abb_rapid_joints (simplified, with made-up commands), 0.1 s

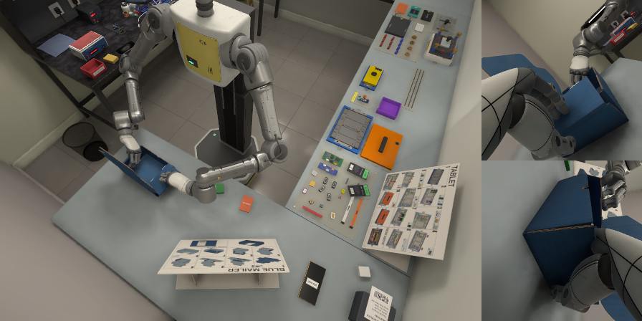R joints 17 42 -49 108 33 -25 -44, 603 -134 20, 70 8 -71, 3 99 14, 6, tips 17 41 133, 24 63 134, 7 64 136, -11 67 131. L joints 20 42 -25 101 105 -53 -69, 573 139 84, 18 -54 -82, -7 82 -56, 35, tips 14 -25 134, 25 -75 135, 6 -77 135, -11 -77 131. Torso joints 810. Base. Camera 754 657 1092, -40 -28 -87, -57 82 0
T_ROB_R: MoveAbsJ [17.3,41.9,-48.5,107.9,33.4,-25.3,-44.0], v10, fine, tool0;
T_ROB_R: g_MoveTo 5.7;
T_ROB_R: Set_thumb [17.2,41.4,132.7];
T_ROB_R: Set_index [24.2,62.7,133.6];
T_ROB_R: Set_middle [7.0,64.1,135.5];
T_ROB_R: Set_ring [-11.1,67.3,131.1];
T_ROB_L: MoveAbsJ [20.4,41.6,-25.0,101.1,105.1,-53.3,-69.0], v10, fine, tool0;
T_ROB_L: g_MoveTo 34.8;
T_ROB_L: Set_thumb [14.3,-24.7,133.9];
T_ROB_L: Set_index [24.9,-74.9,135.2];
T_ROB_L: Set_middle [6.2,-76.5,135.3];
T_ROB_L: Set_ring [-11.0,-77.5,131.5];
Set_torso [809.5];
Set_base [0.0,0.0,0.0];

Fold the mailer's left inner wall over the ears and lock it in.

T_ROB_R: MoveAbsJ [15.2,40.1,-48.3,104.6,30.3,-20.1,-47.4], v150, fine, tool0;
T_ROB_R: g_MoveTo 0.0;
T_ROB_R: Set_thumb [17.3,48.7,130.3];
T_ROB_R: Set_index [23.8,61.4,133.7];
T_ROB_R: Set_middle [6.5,58.7,133.4];
T_ROB_R: Set_ring [-11.1,66.0,131.3];
T_ROB_L: MoveAbsJ [21.8,39.5,-28.0,102.3,100.8,-50.7,-65.4], v200, fine, tool0;
T_ROB_L: g_MoveTo 36.1;
T_ROB_L: Set_thumb [14.1,-24.5,133.9];
T_ROB_L: Set_index [24.8,-77.9,135.2];
T_ROB_L: Set_middle [6.5,-76.1,135.4];
Set_torso [808.1];
